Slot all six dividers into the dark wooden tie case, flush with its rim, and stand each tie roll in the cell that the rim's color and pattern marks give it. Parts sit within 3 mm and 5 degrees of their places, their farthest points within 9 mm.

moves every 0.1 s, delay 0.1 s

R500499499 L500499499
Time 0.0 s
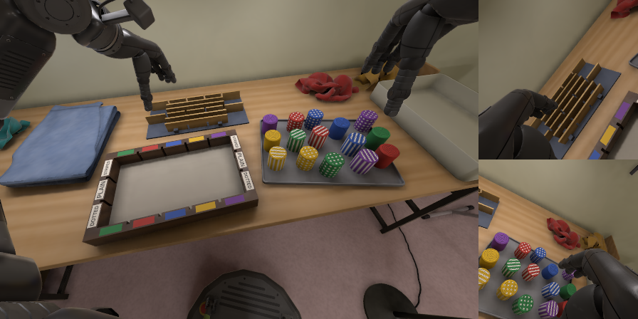C553 R552538314500600500519500598096t515488623i521606624m504606625r487607622l472604602e614515256 L450558347500600500480500402096t515512623i521394624m504394625r487393622l472396602e384548292 E511543

hold
Ri501500500r500489501l500498501
Ri502500500m501500500r500458494l502476507
Rm502500500r502436467l506446496
Rm502500500r503448447l507438468
Ri501500500r502476454l504461454
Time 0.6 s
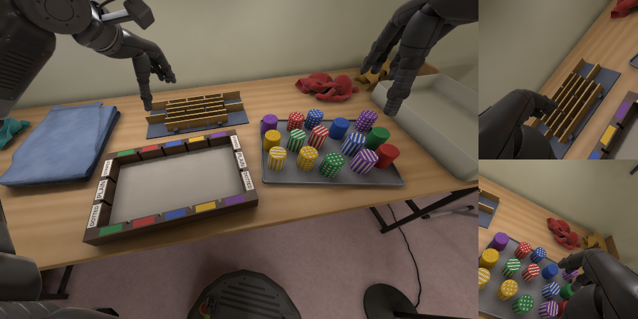C553 R552538314500600500520500598096t515488623i523605624m505606625r488564615l474579609e614515256 L450558347500600499480499402096t515512623i521394624m504394625r487393622l472396602e384548292 E511543

Rr501496475l502487462
Rr500500493l500501483
hold
Rr500500498l501500498 B500500502
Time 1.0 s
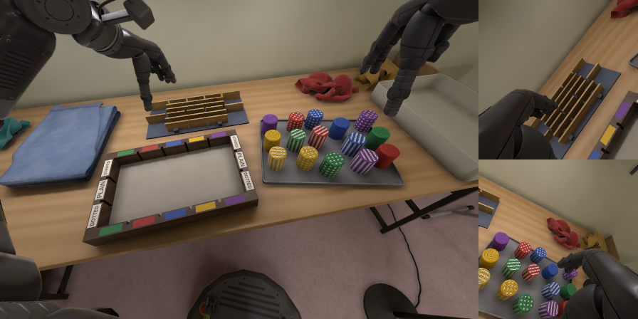C553 R552538314500600500520500598096t515488623i524605624m506606625r490540568l478539562e614515256 L450558347500600499480499402096t515512623i521394624m504394625r487393622l472396602e384548292 E511543

B500499508
B500498518
B499497527
B499496536
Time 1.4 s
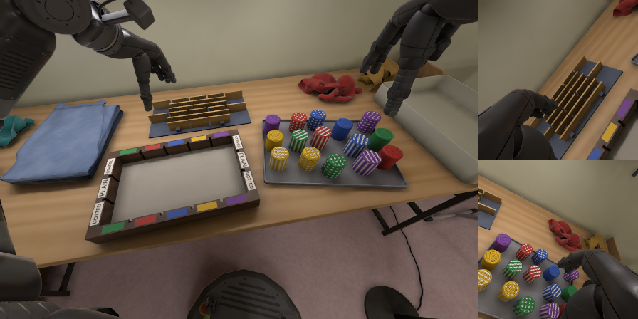C553 R552538314500600500520500598096t515488623i524605624m506606625r490540566l479539560e614515257 L450558347500600499480499402096t515512623i521394624m504394625r487393622l472396602e383548290 E511543

B499495544
R501499498 B500494552
B500493558
L501499499 B499492565
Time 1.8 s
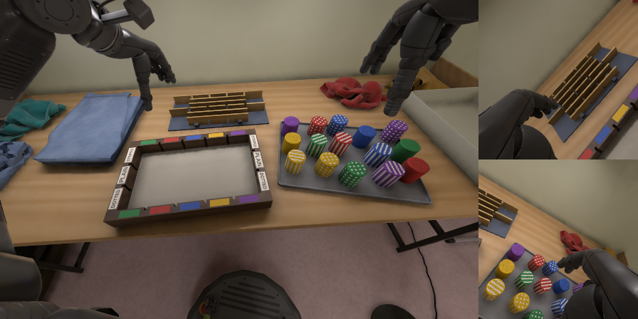C553 R552538314500600500520500598096t515488623i524605624m506606625r490540566l479539560e614515258 L450558347500600499480500402096t515512623i521394624m504394625r487393622l472396602e382548289 E511543

B499492571
B499491577
B499491581
B499490583
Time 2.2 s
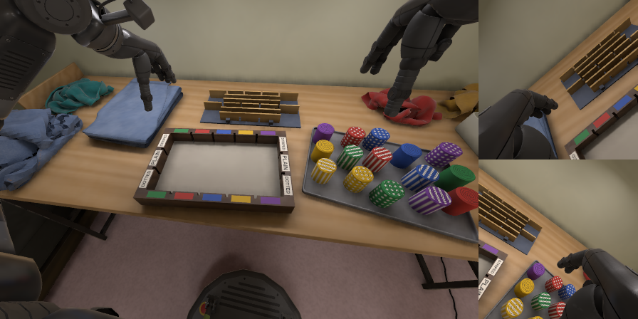C553 R552538314500600500520500598096t515488623i524605624m506606625r490540566l479539560e613515259 L450558347500600499480499402096t515512623i521394624m504394625r487393622l472396602e382548288 E511543

B499490586
B499490587
B499490589
B500490587
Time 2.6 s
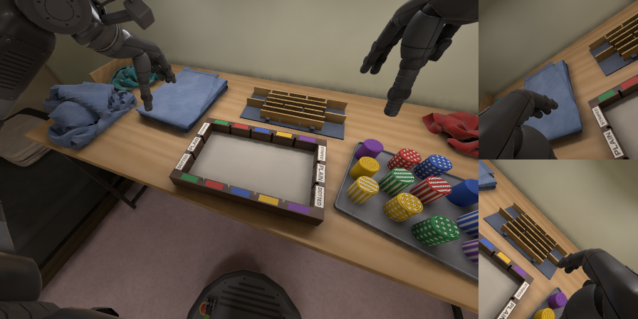C553 R552538314500600500520500598096t515488623i524605624m506606625r490540566l479539560e613515259 L450558347500600499480499402096t515512623i521394624m504394625r487393622l472396602e382548288 E511543

B500490586
B499490583
B499490581
B499491577
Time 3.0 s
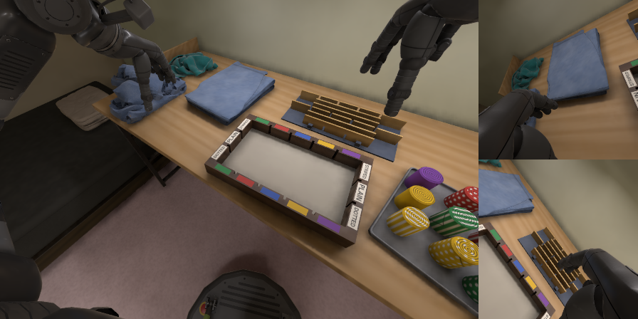C553 R552538314500600500520500598096t515488623i524605624m506606625r490540566l479539560e614515255 L450558347500600499480499402096t515512623i521394624m504394625r487393622l472396602e384548292 E511543

B499492570
B499493564
B499494557
B500494550
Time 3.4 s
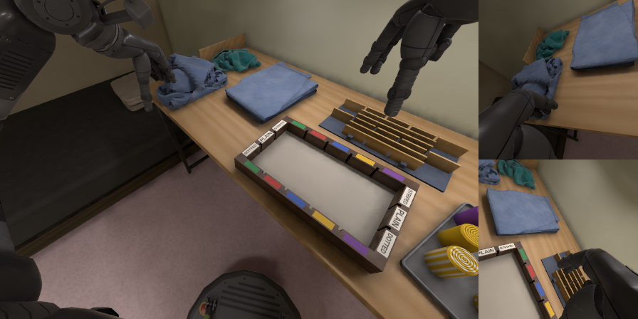C553 R552538314500600500520500598096t515488623i524605624m506606625r490540566l479539560e613515258 L450558347500600499480500402096t515512623i521394624m504394625r487393622l472396602e382548290 E511543

B500495543
B500496535
B499497526
B499498516
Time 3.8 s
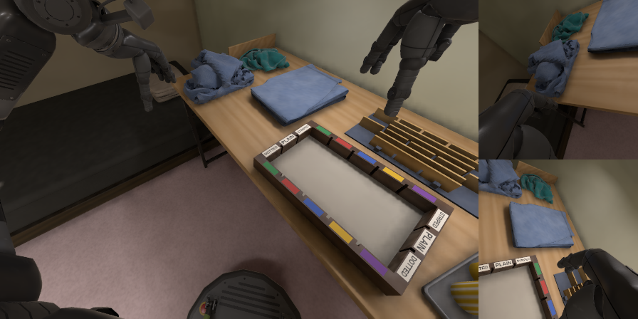C553 R552538314500600500520500598096t515488623i524605624m506606625r490540566l479539560e614515256 L450558347500600499480499402096t515512623i521394624m504394625r487393622l472396602e384548292 E511543

B500499507
hold
hold
hold
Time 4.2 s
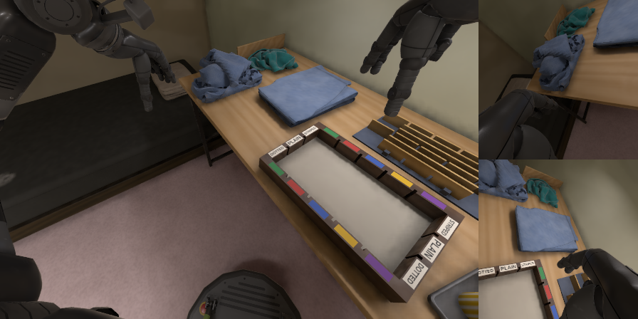C553 R552538314500600500520500598096t515488623i524605624m506606625r490540566l479539560e614515256 L450558347500600500480500402096t515512623i521394624m504394625r487393622l472396602e384548292 E511543

hold
hold
E493500
E471500
E442500
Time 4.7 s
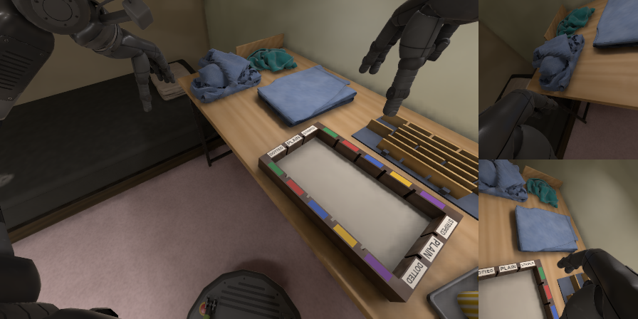C553 R549538316500600500517500599096t515488623i524605624m506606625r490540566l479539560e613515259 L447558345500600499483499401096t515512623i521394624m504394625r487393622l472396602e382548289 E510543

E419500
E416500
E437500
hold
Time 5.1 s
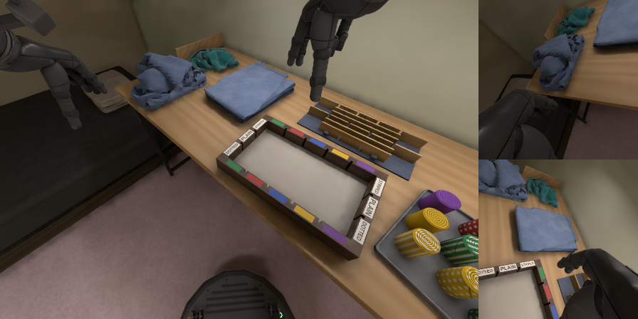C553 R523538326500600500489500599096t515488623i524605624m506606625r490540566l479539560e600515289 L416558326500600499511499401096t515512623i521394624m504394625r487393622l472396602e370548254 E494543

hold
hold
hold
hold
hold
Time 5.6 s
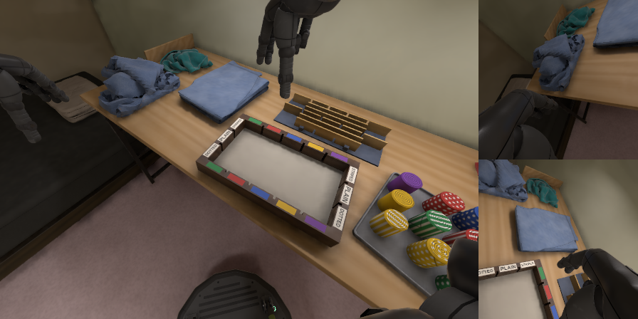C553 R515538328500600500481500598096t515488623i524605624m506606625r490540566l479539560e595515298 L408558319500600499519499402096t515512623i521394624m504394625r487393622l472396602e368548243 E489543

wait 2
R499501499498501502500
R496503499496502505500
R493505498493504509500e502501499
R491506498490506512500e504501498
R488507497487508516500e505501497
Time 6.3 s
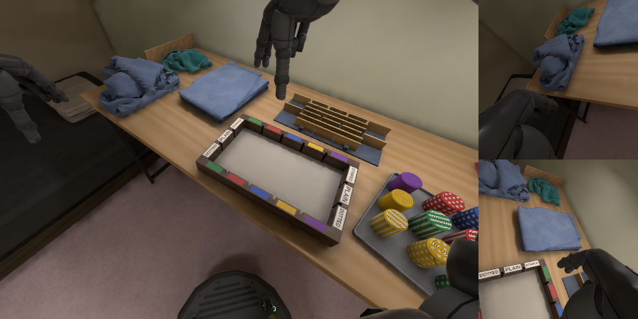C553 R513539328495600495483504598096t515488623i524605624m506606625r490540566l479539560e595516298 L408558319500600499519499402096t515512623i521394624m504394625r487393622l472396602e368548243 E489543

R485508497484511519500e506505499
R482507498481514523500e506506499
R480505499477517525500e507507499
R479501501473520528500e507508499
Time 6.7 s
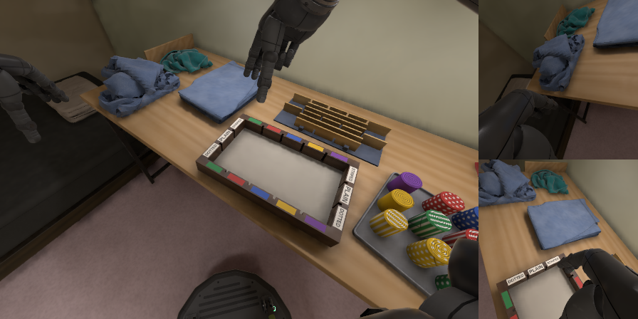C553 R506542326470593478493521598096t515488623i524605624m506606625r490540566l479539560e597517297 L408558319500600500519499402096t515512623i521394624m504394625r487393622l472396602e368548243 E489543

R479497505469524531500e509509498
R480492510466528533500e509509498
R483488518462532535500e510509497
R487483527458535536500e511511497
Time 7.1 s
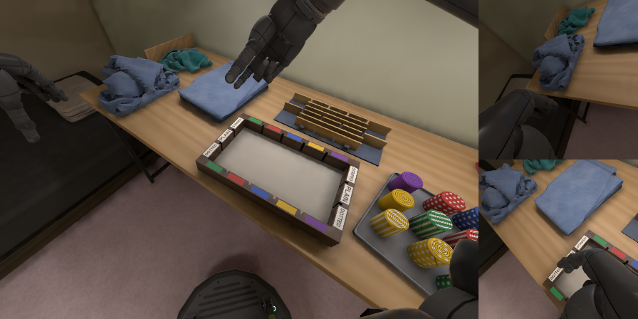C553 R495540328424554463507562578096t515488623i524605624m506606625r490540566l479539560e601520296 L409557319500600500519499402096t515512623i521394624m504394625r487393622l472396602e368548243 E489543

R494481538454539538500e511510496
R504480550450541539500e511511496
R516481562447544541500e513511494
R531485572444545543500e513513494
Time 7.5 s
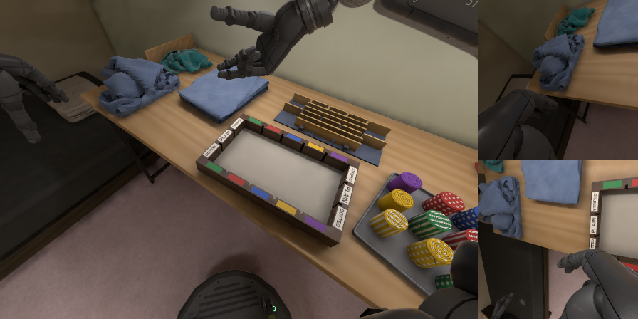C553 R493531345400494496493596525096t515488623i524605624m506606625r490540566l479539560e605525295 L408558319500600500519499402096t515512623i521394624m504394625r487393622l472396602e368548243 E489543

R549486579443547548500e515514492
R569484578448544551500e518515489
R586478568457540551500e523514482
R600476557464537551500e525516479
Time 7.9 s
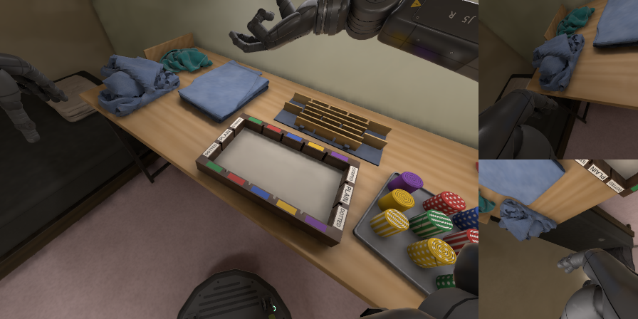C553 R514524377436462566435574480096t515488623i524605624m506606625r490540566l479539560e612529290 L409558319500600499519499402096t515512623i521394624m504394625r487393622l472396602e368548243 E489543

R607482551466537553500e521515481
R609491551466538556500
R607505551465539557500
R599516544467539557500
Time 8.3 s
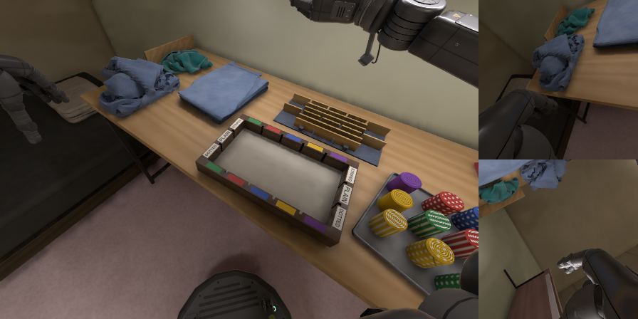C553 R556519400502480598400507503096t515488623i524605624m506606625r490540566l479539560e618534285 L408558319500600500519500402096t515512623i521394624m504394625r487393622l472396602e368548243 E489543

R586524534470538554500
R570528524474537550500
R555530516477535546500
R543533509479533543500
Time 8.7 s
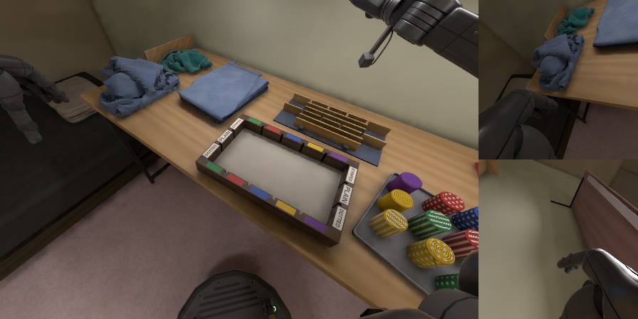C553 R590532412544535583430455556096t515488623i524605624m506606625r490540566l479539560e615535288 L408558319500600499519499402096t515512623i521394624m504394625r487393622l472396602e368548243 E489543

R533534502480532540500
R524535495482531537500
R516535490483529534500e486495514
R510533487484527531500e485495514
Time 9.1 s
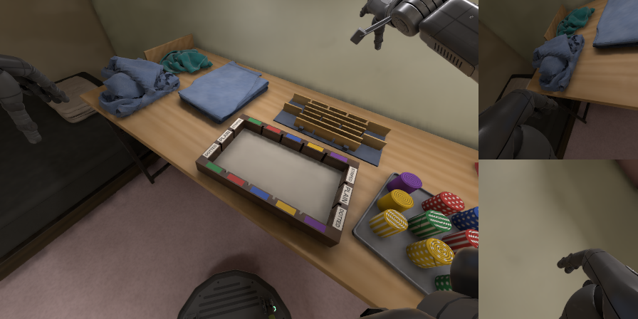C553 R602545412544573553481450585096t515488623i524605624m506606625r490540566l479539560e612536292 L408558319500600499519499402096t515512623i521394624m504394625r487393622l472396602e368548243 E489543

R506529485484526528500e485498513
R501526483485524525500e486501513
R497525482486521521500e488501511
R496520483488518518500
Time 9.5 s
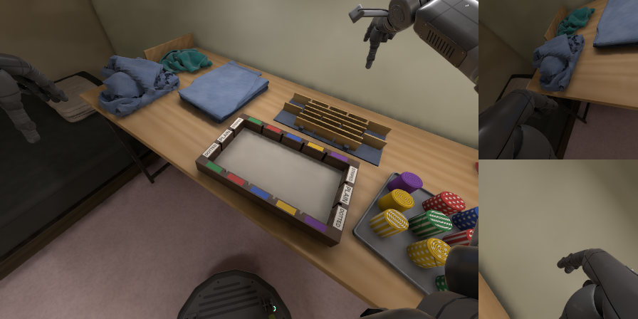C553 R604560404522596520532474591096t515488623i524605624m506606625r490540566l479539560e606535297 L408558319500600499519499402096t515512623i521394624m504394625r487393622l472396602e368548243 E489543

R495517485490516515500
R495513486491514512500
R494509489493510509500
R495506491494507507500
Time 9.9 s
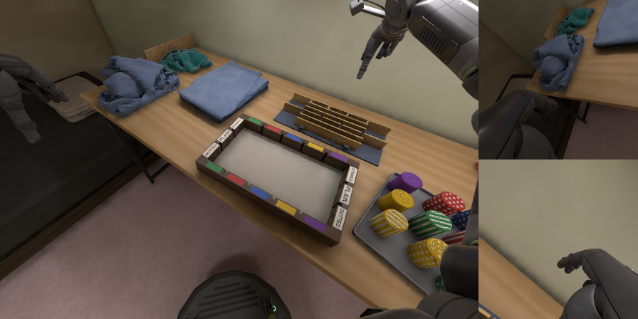C553 R602567398505600504553494585096t515488623i524605624m506606625r490540566l479539560e604535299 L408558319500600499519499402096t515512623i521394624m504394625r487393622l472396602e368548243 E489543

R498503494
R499501497498502502500
hold
hold
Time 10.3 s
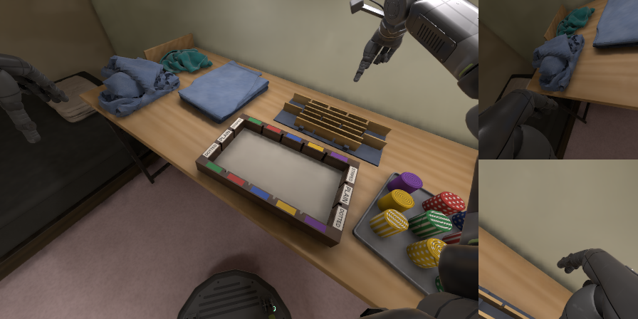C553 R601568397500600500557500582096t515488623i524605624m506606625r490540566l479539560e603535300 L408558319500600499519499402096t515512623i521394624m504394625r487393622l472396602e368548243 E489543

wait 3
R500498498
R500497498
hold
R500497498
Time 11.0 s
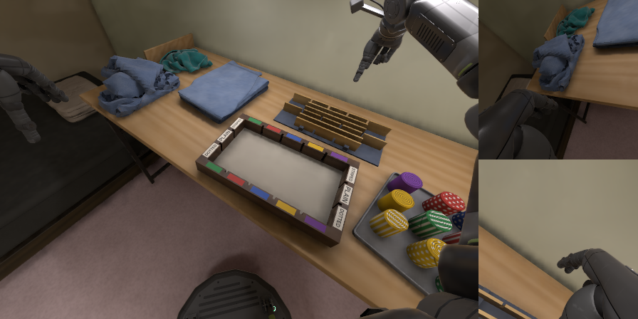C553 R601568397500600500557500582096t515488623i524605624m506606625r490540566l479539560e603535300 L408558319500600499519499402096t515512623i521394624m504394625r487393622l472396602e368548243 E489543

hold
hold
R499507499501500499500t500502500i500496501m500498500
R499517499502500499500t500507501i500490501m500493500
R499534498503500498500t500511501i500486501m500488500
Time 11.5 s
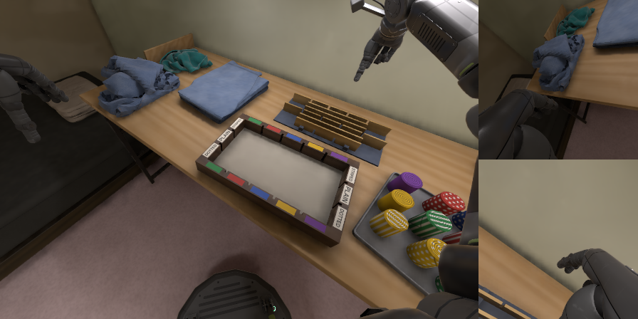C553 R601569397500600500557499582096t515489623i524603625m506605625r490540566l479539560e604536299 L408558319500600499519499402096t515512623i521394624m504394625r487393622l472396602e368548243 E489543

R500545498504500498500t500515501i500488500m500488500
R499553497504499497500t500512500i500489500m500488500e512519493
R499551498504499497500t500511500i500489500m500488500
R499541497504500498500t500512500i500489500m500488500
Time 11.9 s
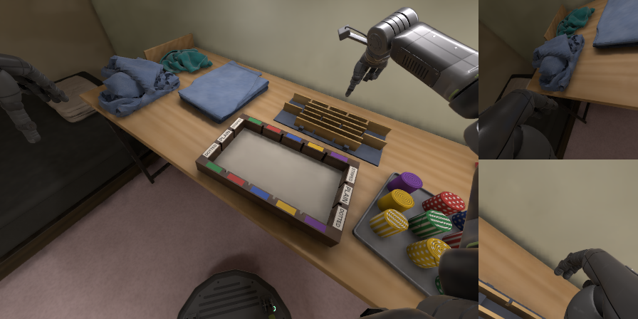C553 R600587396504600505557494582069t515505624i524587626m506590625r490540566l479539560e608543297 L408558319500600499519499402096t515512623i521394624m504394625r487393622l472396602e368548243 E489543

R498529498503500499500t500513500i500489500m500488500
R499514499t500511500i500488500m500488500
Rt500510500i500488500m500488500
R500499499t500509500i500487500m500488500
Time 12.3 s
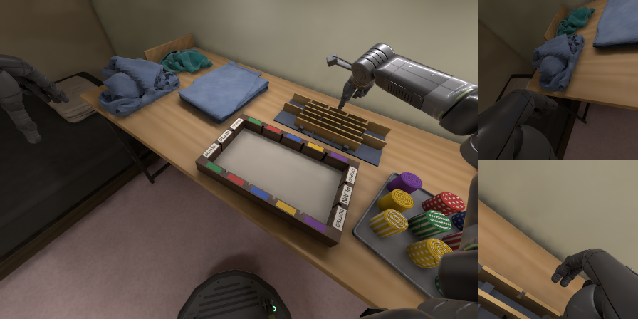C553 R600597396505600508557490582044t515517624i524575626m506577625r490540566l479539560e609547296 L408558319500600499519499402096t515512623i521394624m504394625r487393622l472396602e368548243 E489543

Rt500509500i500488500m500488500
Rt500510500i500494500m500489500
Rt500510500i500495500m500495500
Rt500501499i500497499m500499499
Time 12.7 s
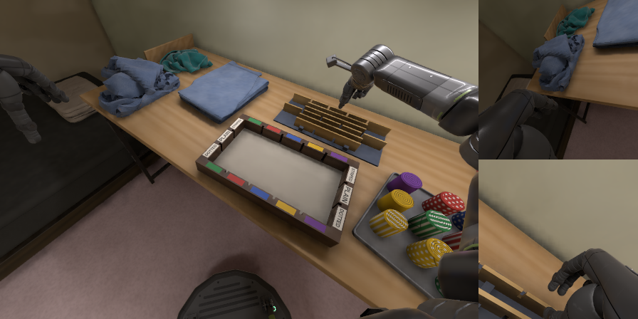C553 R600597396505600508557490582016t515529625i524560626m506561626r490540566l479539560e609547296 L408558319500600499519499402096t515512623i521394624m504394625r487393622l472396602e368548243 E489543

Rt500504499i499495499m500497499r500501499l500500499
Rt500502500i500499500m500498500r500501500
Rt500504500i500499500m500499500
Rt501509498i500497499m500497499r500500498l500501498
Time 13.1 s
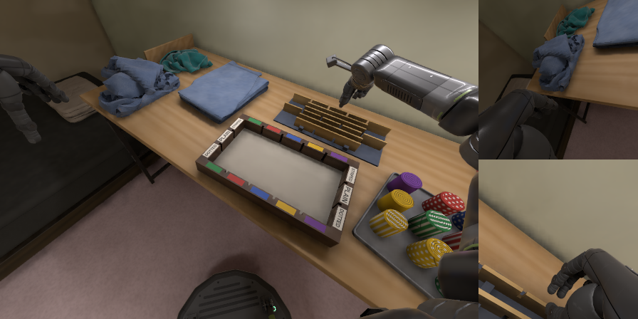C553 R600597396505600508557491582009t515534624i523557625m506559625r490540566l479539559e609547296 L408558319500600499519499402096t515512623i521394624m504394625r487393622l472396602e368548243 E489543

Rt500501500i500501500m501500500r500500501l500500501
Rr500500501l500500501
Rm500501501r500500501
R500502499500500499500
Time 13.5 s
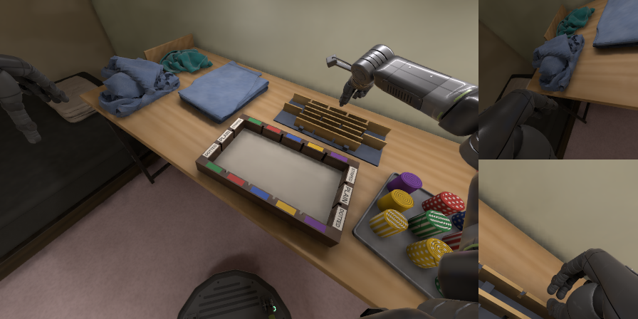C553 R600597396505600508557490582006t515536624i523557625m507558625r490540566l479539560e609547296 L408558319500600499519499402096t515512623i521394624m504394625r487393622l472396602e368548243 E489543

R500508499
R501514498
R501517498
R501516498
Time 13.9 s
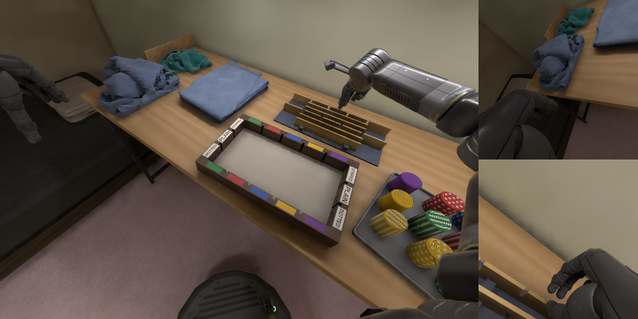C553 R601601396506600508556490582008t515535624i523558625m506558625r490540566l479539560e609549296 L408558319500600499519499402096t515512623i521394624m504394625r487393622l472396602e368548243 E489543

R500515499
R500510499
R500505499m500499500
R500502499t500504500i500495500m500495500
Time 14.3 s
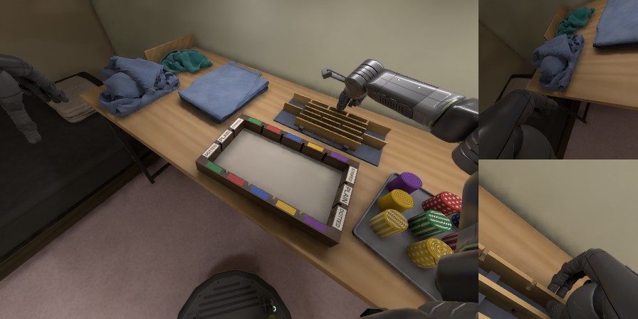C553 R601607396506600508556490582008t515535624i523558625m506558625r490540566l479539560e609551297 L408558319500600499519499402096t515512623i521394624m504394625r487393622l472396602e368548243 E489543

hold
R499500499t500504500i500495500m500495500
Rt500502499i500499499m500499499
Rt501508497i499497498m500497498r500500499l500500499
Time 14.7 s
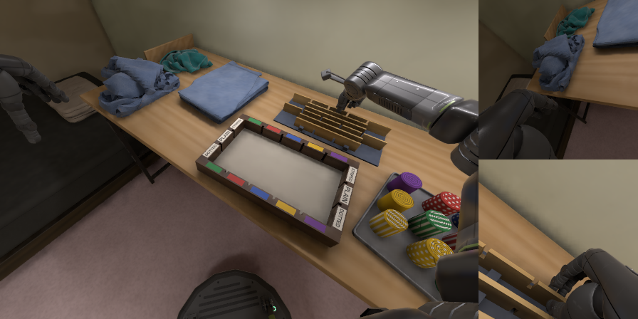C553 R601607396506600508557490582003t515537625i524555626m506555626r490540566l479539560e609551297 L408558319500600500519499402096t515512623i521394624m504394625r487393622l472396602e368548243 E489543

Rt501514495i498494498m500494497r500500497l501500497
Rt502516494i498492497m499493496
Rr500500497l501501497
R500497499m499492496r500500497l501501497
